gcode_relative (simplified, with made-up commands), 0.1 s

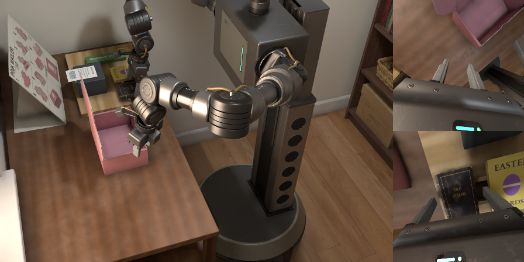R 432 -268 843, 25 0 -97, -1 -100 0, 110. L 518 218 982, 8 -25 -96, -82 -57 8, 44. Base. Camera 751 1309 2096, -26 -68 -69, -94 34 2

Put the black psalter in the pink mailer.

T1 G91 G1 X0.0 Y0.2 Z-1.5 A0.0 B0.0 C0.0 S72.0
